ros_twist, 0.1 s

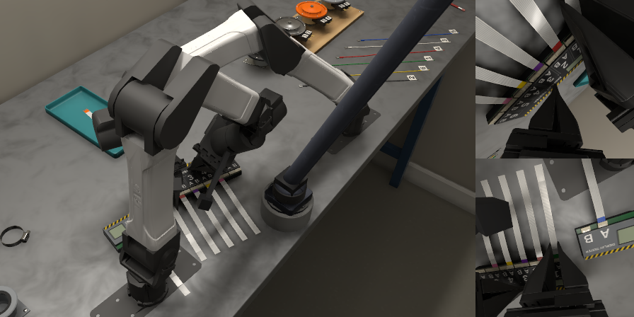R 154 159 20, -21 5 -98, 26 97 0, 10. L 199 68 31, 70 0 -72, 66 39 64, 0. Camera -344 552 795, 46 -53 -71, -73 -68 4

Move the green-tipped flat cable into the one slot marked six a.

right_twist: {linear: {x: -0.005, y: 0.002, z: 0.001}, angular: {x: 0.00, y: 0.03, z: 0.00}}
right_gripper: {position: 0.007}
left_twist: {linear: {x: 0.000, y: 0.000, z: 0.000}, angular: {x: 0.00, y: 0.00, z: 0.00}}
left_gripper: {position: 0.000}
